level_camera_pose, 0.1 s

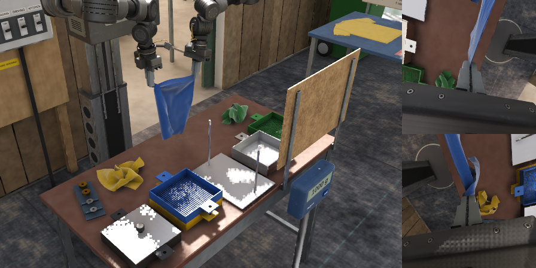R -187 726 1450, 4 100 4, 68 0 -74, 2. L -20 778 1628, -12 98 -19, -78 2 63, 2. Base. Camera 1049, 0 55 83, 100 -1 0
R453682612504600504568500426002 L495695657488598481422502563002 B500500500

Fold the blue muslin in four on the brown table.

R452685612501600501570500429000 L496689659496600494426501568000
